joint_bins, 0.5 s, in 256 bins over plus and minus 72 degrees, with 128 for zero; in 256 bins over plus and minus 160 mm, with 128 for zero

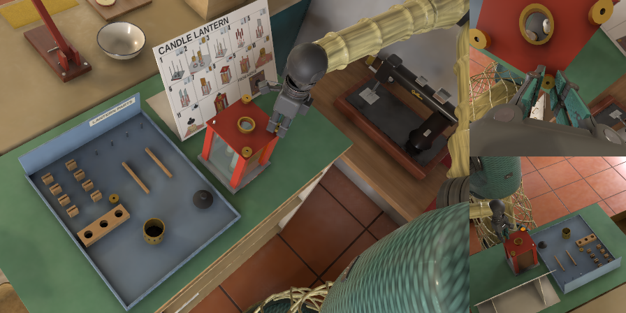R joints 115 66 66 135 -83 -83 58, 517 -260 214, 0 0 -100, 15 -99 0, 21. Torso joints 726. Base. Camera 356 394 1056, 19 -50 -85, -79 -59 17

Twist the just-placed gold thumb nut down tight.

130 127 126 128 129 129 227 40 128 128 128 128
